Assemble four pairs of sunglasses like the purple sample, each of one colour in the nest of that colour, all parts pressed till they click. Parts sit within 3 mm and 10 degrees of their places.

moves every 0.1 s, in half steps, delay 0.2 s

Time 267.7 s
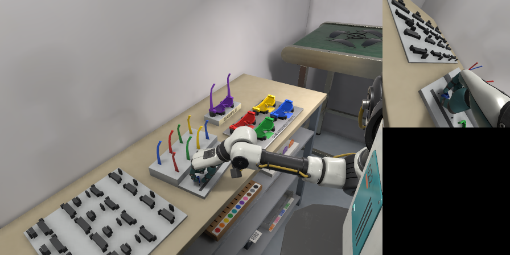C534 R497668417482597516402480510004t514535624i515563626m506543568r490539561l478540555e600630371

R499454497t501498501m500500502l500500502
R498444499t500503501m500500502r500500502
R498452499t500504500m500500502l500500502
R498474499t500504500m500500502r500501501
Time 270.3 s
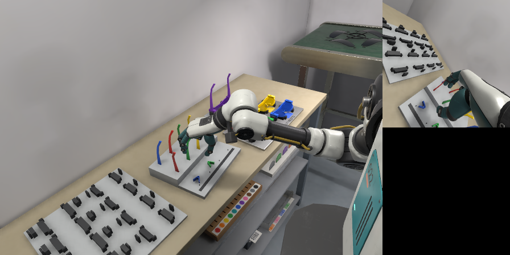C534 R496636418484597517405481523051t515516624i523581625m506582625r490540566l479539560e600621386

R468496499491560499500t500508500i500488500m500488500
R469498500491560499500t500501500i500498500m500499500
R471500502491560499500i500498500m500499500
R471500502491560499500t501500500i500498500m500499500
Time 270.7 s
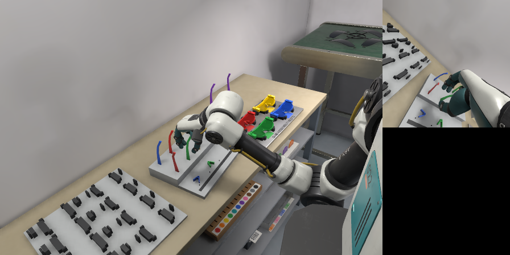C534 R489633418490598515424483563025t515527624i524567626m506568625r490540566l479539560e573635367

R471500502491560499500t501506499i500495499m500494499r500500498l500500498
R469498500492560498500t500501500i500499500m500499500r500500501l501500500
R469498500492558498500t500504499i500497499m500498499r500501500l500500499
R471498502491558499500t500498500i500501500m500501500r500500501l500500501
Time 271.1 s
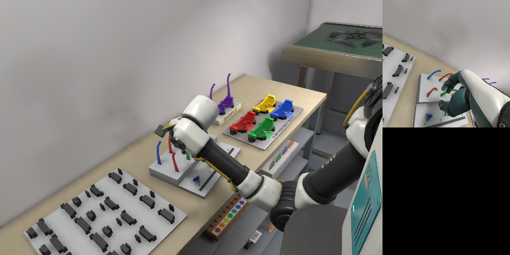C534 R484633419496599510460489591021t515529624i524564625m506565625r490540565l479539559e551634354

R473498503493560500500t500503500i500498500m500498500r500500499l500500499
R473496503493560500500t500505499i500498499m500497499r500500497l500500498
R474496501493556500500i500497499m500497499l501500497
R477496500493550500500t500498501i500501501m500500501r500500501l500500501
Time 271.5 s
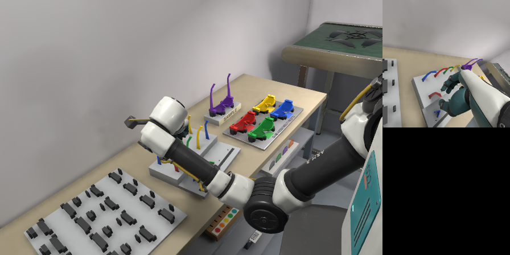C534 R477633420499600505503495600019t515530624i524564625m506565625r490540565l479539559e536626352

R484496500495534501500
R496496500497514501500i500502501m500501501l500500502
Rr500500501l500500501
R502496497
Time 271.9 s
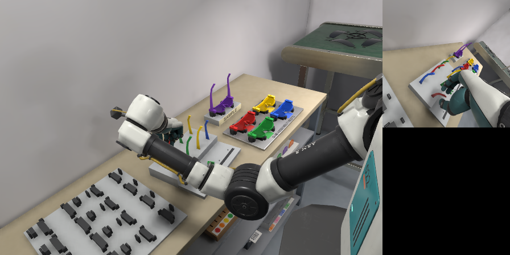C534 R473633420500600500534500594019t515530624i524564626m506564625r490540565l479539559e526618355

hold
hold
hold
R500496496
hold
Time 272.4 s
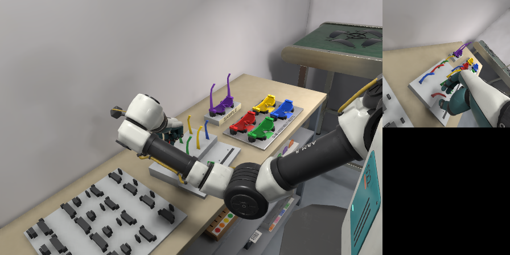C534 R473633420500600500534500594020t515529625i524564626m506564625r490540566l478539559e525618356

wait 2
B495502493
B485505478
B476508465
B474509462
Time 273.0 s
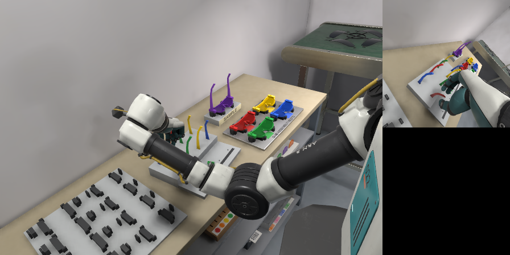C534 R475634421500600500535500594020t515529625i524564626m506564625r490540566l478539559e526618355

B481506472
R496500500
hold
hold
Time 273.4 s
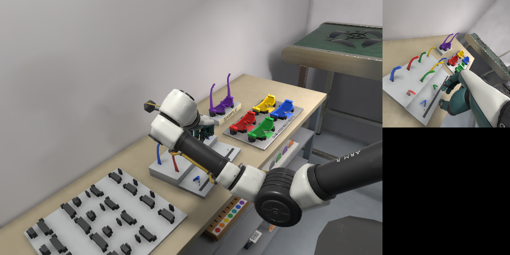C534 R497632419499600500544500590020t515529625i524564626m506564625r490540566l478539559e540618351

hold
hold
hold
hold
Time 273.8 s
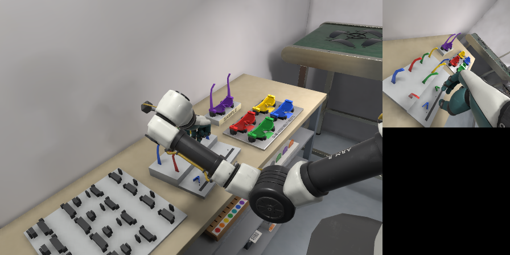C534 R494634422500600500544500590020t515529625i524564626m506564625r490540566l478539559e540618352

hold
hold
hold
hold
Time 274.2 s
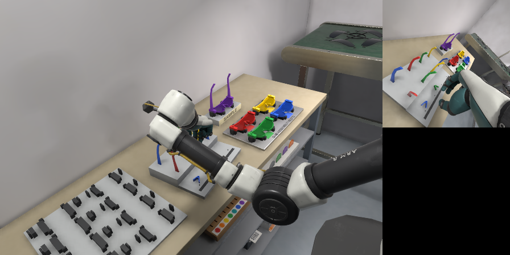C534 R495633421500600500544500590020t515529625i524564626m506564625r490540566l478539559e540618351

hold
hold
hold
hold
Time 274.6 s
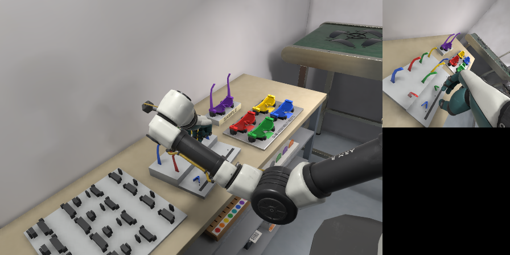C534 R495633421500600500544500590020t515529625i524564626m506564625r490540566l478539559e540618351

R500528496
R500564496
R502598497
R502614497
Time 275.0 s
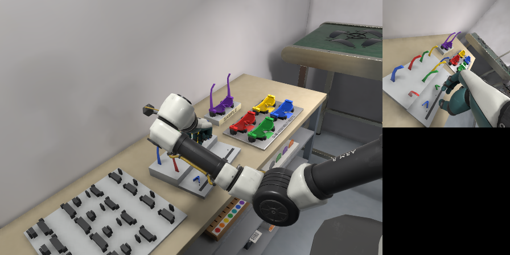C534 R495638421500600500544500590020t515529625i524564626m506564625r490540566l478539559e541619351

R502608497
R499584497
R499560497
R501538498
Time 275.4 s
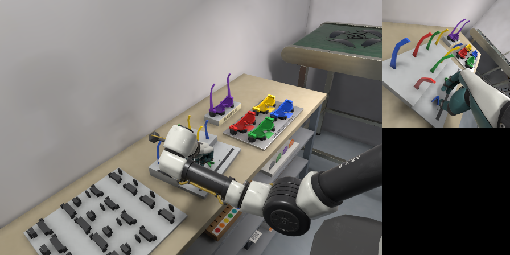C534 R495661421500600500544500590020t515529625i524564626m506564625r490540566l478539559e546624348

R502516497
hold
hold
hold
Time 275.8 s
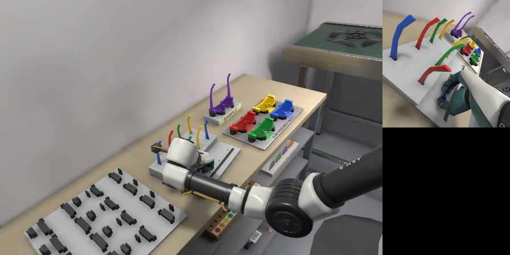C534 R495669421500600500544500590020t515529625i524564626m506564625r490540566l478539559e547624348

hold
hold
hold
R501496498
R503496499
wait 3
Rt500506500i500494500m500495500
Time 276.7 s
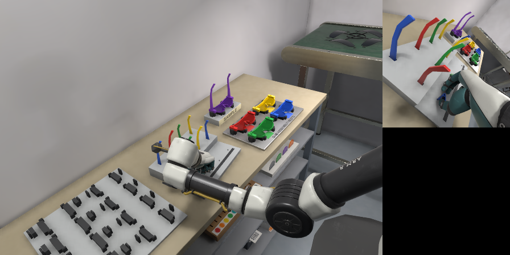C534 R495669421500600500544500590020t515529625i524564626m506564625r490540566l478539559e547625348

hold
Rt500506500i500494500m500495500
Rt500505500i500494500m500495500
Rt500505500i500494500m500495500
Rt500506500i500493500m500497500
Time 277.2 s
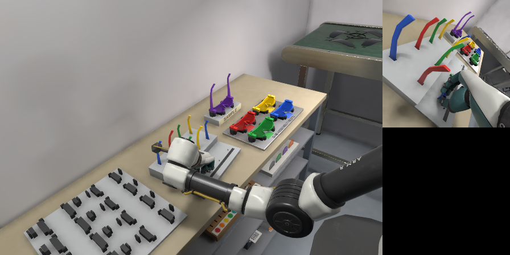C534 R495669421500600500544500590008t515535625i524558626m506559625r490540566l478539559e547625348

Rt500507499m500501499
Rt500506498i499496498m500497499
Rt501511496i498493497m500493498r500500498l501501498
Rr500500497
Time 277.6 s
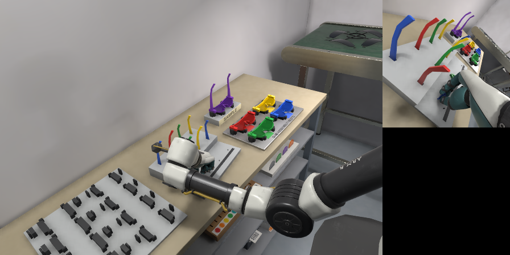C534 R495669421500600500544500590003t515538626i525554627m506558626r490540566l478539559e547625348

Rl501500497
Rr500500497l500500498
R500488496
R500474496r500500497l500500498
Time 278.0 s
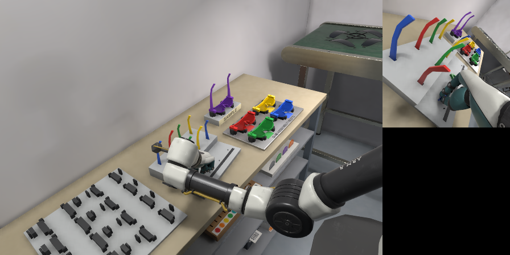C534 R495669421500600500544500590000t514540624i523547624m507554626r490540563l479539557e547625348

R501464498
R501462498r500501497l500501498
R501470498
R499484497
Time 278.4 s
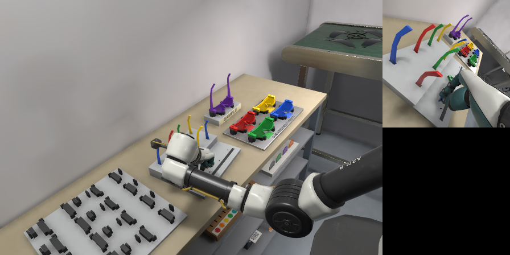C534 R495664421500600500544500590000t512540624i523547625m507555626r490540560l479540555e547624348

Rr499501499l500501498
hold
hold
hold
R503470502500496500500
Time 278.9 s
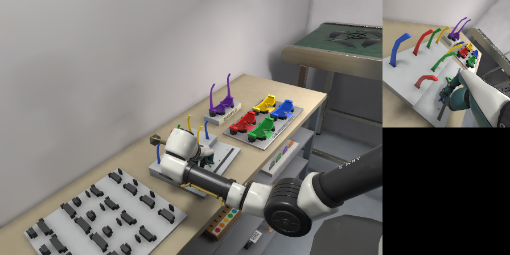C534 R495661421500600500544500590000t512539624i523547625m507555626r490541558l478541552e547624348

R511444509500490500500
R525444529500474500500
R541462545498456499500
R550478557500446500500t505509498i499499499r500501499
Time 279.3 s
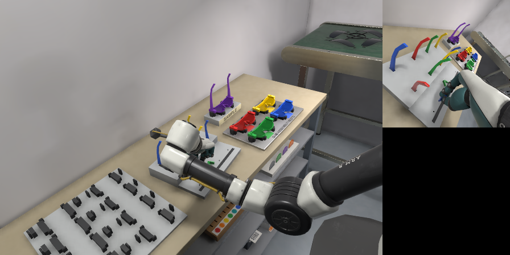C534 R497654423500600500538500592000t512539624i523547625m507555626r490541558l478541552e547624349

R550490560500442500500
R550496560500442500500
R549496559500442500500
R549494559500442500500
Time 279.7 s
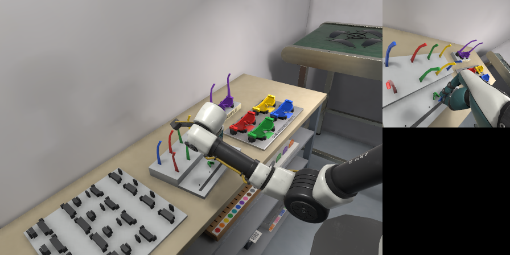C534 R507651436500600499498501600000t512539625i523548625m507555626r490542557l478541552e561628358

R550494560500442500500
R551496558499442502500
R552496561499442502500
R552496561499442502500
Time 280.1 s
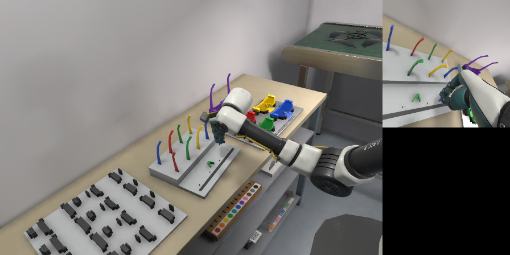C534 R518651449502600499456502590000t512539625i523548625m507555626r490542557l478541552e582626373

R549496559499444502500t506510497
R544496552499452502500
R536494542499460502500
R519494523502476501500
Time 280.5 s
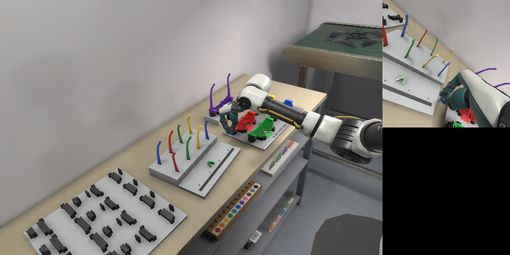C534 R529651463502600499422502563000t512539625i523548625m507555626r490542557l478541552e598614387

R506496506
hold
hold
hold
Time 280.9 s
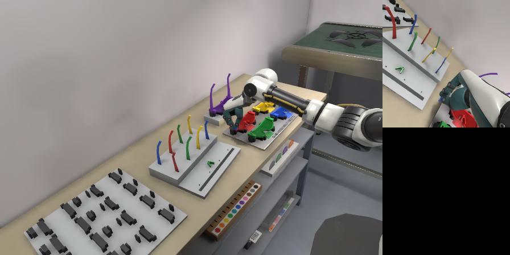C534 R532651467501600499414501551000t512539625i523548625m507555626r490542557l478541552e600608392

hold
R501500498
hold
hold
hold
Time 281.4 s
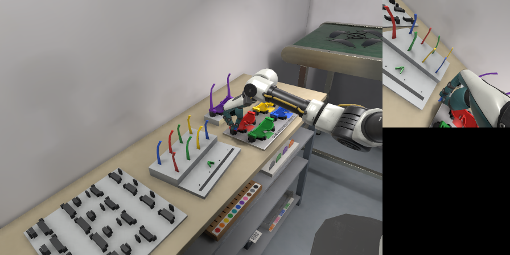C534 R532651467501600499414501551000t512539625i523548625m507555626r490542557l478541552e600608392

R500496496 B500498499
B501492495
B501483490
B502473484
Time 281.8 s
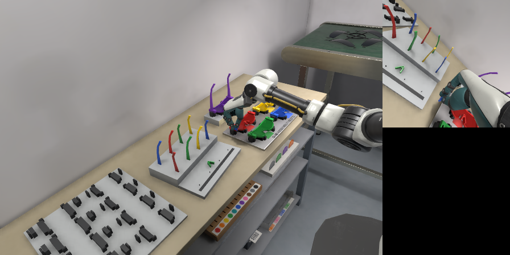C534 R533651468501600500414501552000t512539625i523548625m507555626r490542557l478541552e601609392

B503466480
B503460477
B503456474
B504454472
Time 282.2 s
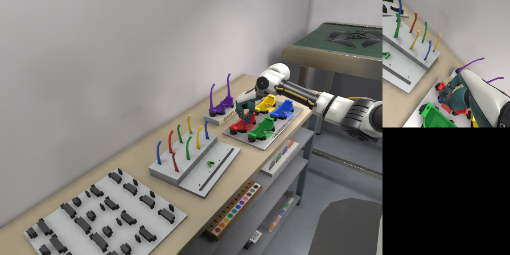C534 R548651481501600499417501556000t512539625i523548625m507555626r490542557l478541552e610608400

R497492493500500500500 B504453472
R497494493 B503454473
B503457475
B503462478
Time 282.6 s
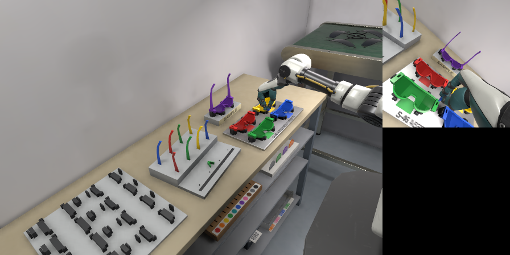C534 R574651500501600499422502563000t512539625i523548625m507555626r490542557l478541552e629608414

B502470482
B502477486
B502486492
hold
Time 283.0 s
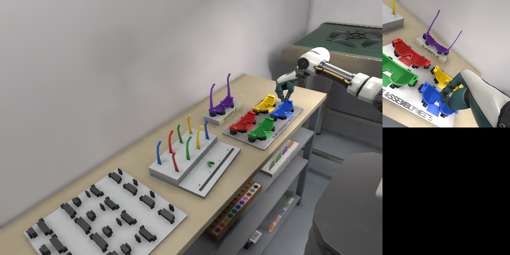C534 R595652513501600499426502568000t512539625i523548625m507555626r490542557l478541552e645609425

hold
hold
hold
hold
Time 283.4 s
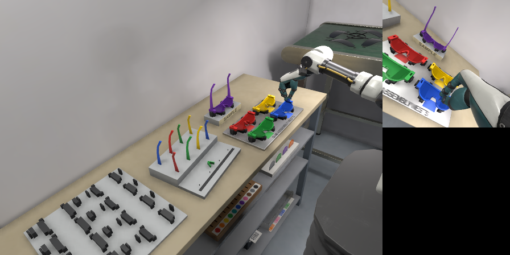C534 R597651515501600499427502568000t512539625i523548625m507555626r490542557l478541552e649609427

hold
hold
hold
hold
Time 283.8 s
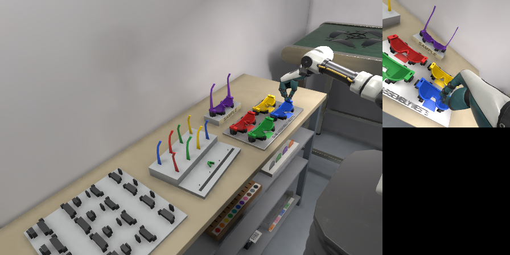C534 R598651515501600499427502568000t512539625i523548625m507555626r490542557l478541552e648608427

hold
R495516501503518502500
R492538505504532505500
R495550501502524504500
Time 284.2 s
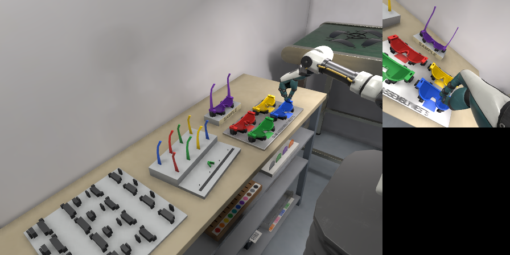C534 R598651515501600499428501569000t512539625i523548625m507555626r490542557l478541552e648609427

R497548498502510501500
R498528496
R499508497
hold
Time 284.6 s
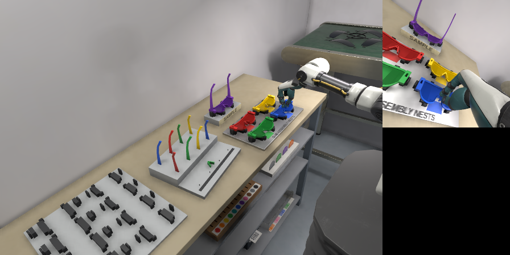C534 R596662516499600500439499579000t512539625i523548625m507555626r490542557l478541552e645614423

hold
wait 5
R501494498
hold
hold
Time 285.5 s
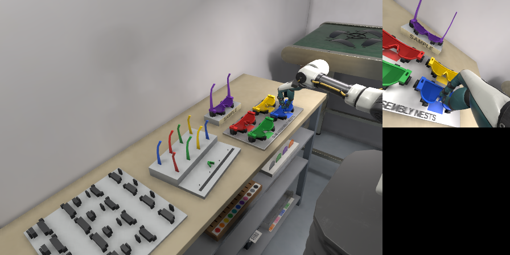C534 R596663516499600501439499579000t512539625i523548625m507555626r490542557l478541552e644614423

hold
R499502497500498500500
R501510498
R501514498
R501510498
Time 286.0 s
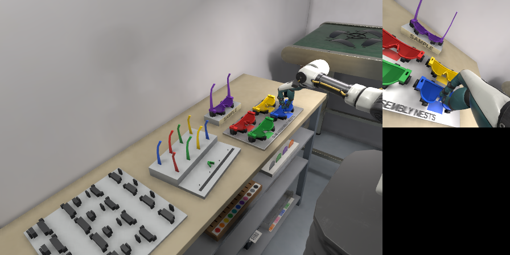C534 R596663516499600501438499579000t512540625i523548625m507555626r490542557l478541552e644614423

R500506496
hold
hold
R499494497
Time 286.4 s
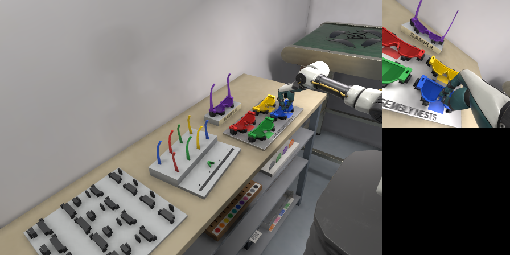C534 R597664516499600501438498578000t512539625i523548625m507555626r490542557l478541552e643615423

R499482497
R499482497
hold
hold
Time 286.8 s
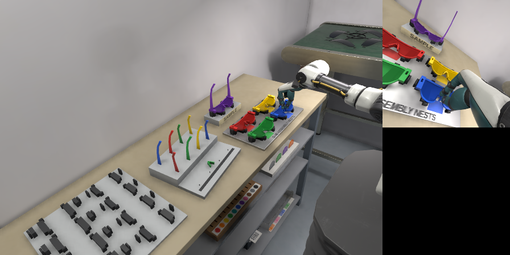C534 R597663516499600501438498579000t513539625i523548625m507555626r490542557l478541552e644614423

hold
hold
R500502496500498500500
R501510494500496500500
R501514494
